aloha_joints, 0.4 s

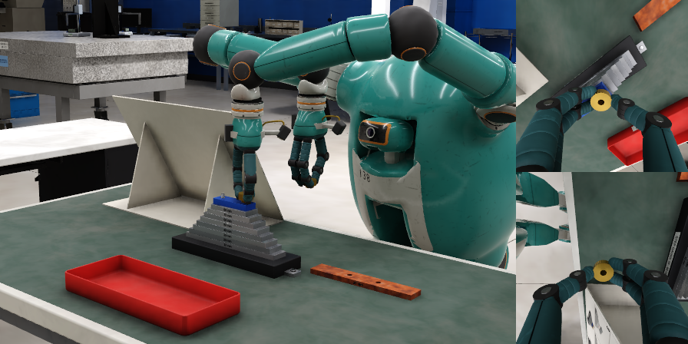R joints 114 50 -77 128 -77 83 -91, 317 -46 128, -1 0 -100, 97 23 -1, 18, tips 0 -18 145, 12 17 146, -12 17 146. L joints 129 34 -106 76 -58 73 119, 528 2 136, 0 -1 -100, 50 87 0, 17, tips 0 18 144, 12 -15 145, -12 -17 146. Torso joints 447. Base. Camera 1454 1155 499, -62 -75 -21, -77 64 1
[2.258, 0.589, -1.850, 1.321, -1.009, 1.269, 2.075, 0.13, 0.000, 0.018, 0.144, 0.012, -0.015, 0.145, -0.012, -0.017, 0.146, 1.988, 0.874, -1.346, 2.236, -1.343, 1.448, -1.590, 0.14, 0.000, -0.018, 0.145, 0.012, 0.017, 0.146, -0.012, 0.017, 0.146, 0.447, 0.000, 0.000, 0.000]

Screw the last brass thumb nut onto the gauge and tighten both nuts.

[2.173, 0.599, -1.705, 1.308, -1.128, 1.357, 1.148, 0.01, 0.000, -0.001, 0.136, 0.012, -0.003, 0.141, -0.012, -0.003, 0.141, 1.988, 0.875, -1.346, 2.237, -1.343, 1.448, -1.591, 0.02, 0.000, -0.010, 0.142, 0.012, 0.011, 0.144, -0.012, 0.012, 0.144, 0.447, 0.000, 0.000, 0.000]
